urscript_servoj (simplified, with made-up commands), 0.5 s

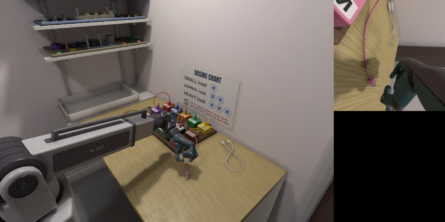R joints -5 77 91 -55 -86 41, 583 -126 68, -53 -50 -68, 72 -70 -4, 7, tips 17 29 104, 18 67 105, 6 36 87, -9 31 78, -19 33 71. Torso joints 702. Base. Camera 99 -517 693, 60 63 -49, 72 -70 -3
servoj([-0.0802, 1.3372, 0.091, -0.9655, -1.4975, 0.7076])
rq_move(235)
set_thumb([0.017, 0.029, 0.104])
set_index([0.018, 0.067, 0.105])
set_middle([0.006, 0.036, 0.087])
set_ring([-0.009, 0.031, 0.078])
set_little([-0.019, 0.033, 0.071])
set_torso([0.702])
set_base([0.000, 0.000, 0.0000])

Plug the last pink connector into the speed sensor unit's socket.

servoj([-0.0790, 1.2552, 0.102, -1.0548, -1.5254, 0.7562])
rq_move(234)
set_thumb([0.017, 0.028, 0.104])
set_index([0.017, 0.066, 0.105])
set_ring([-0.009, 0.032, 0.078])
set_little([-0.018, 0.033, 0.071])
